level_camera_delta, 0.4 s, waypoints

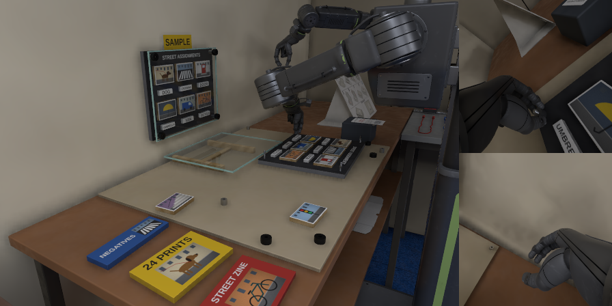R 220 101 1426, -1 100 0, -73 0 68, 24, tips 13 21 104, 20 57 105, 6 58 105, -8 34 55, -18 33 50. L 260 350 1279, 0 100 0, -47 0 -88, 9, tips 12 -28 104, 20 -49 105, 5 -49 105, -9 -36 47, -18 -35 43. Base. Camera 394, -1 32 95, 100 2 0

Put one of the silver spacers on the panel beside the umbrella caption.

R500500500500500500501t500500500i500499500r500500500l500500500 L500502500500500500506t500503500i500496500m500497500r500500500l500500500 B500500500
